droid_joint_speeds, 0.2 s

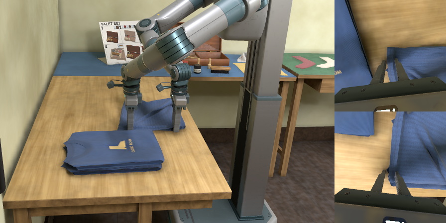R joints 61 -15 -115 89 64 -81 114, 321 172 18, 0 -12 -99, -1 -99 12, 34. L joints 68 37 -109 100 67 -56 -110, 520 168 20, 0 -14 -99, -1 -99 14, 32. Torso joints 874. Base. Camera 629 1707 710, -16 -92 -37, -99 15 5

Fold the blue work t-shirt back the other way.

[0.00, 0.03, 0.00, 0.05, -0.03, 0.02, 0.02, 0.73, 0.01, -0.03, -0.01, 0.01, -0.03, -0.05, 0.05, 0.75, 0.000, 0.000, 0.000, 0.00]
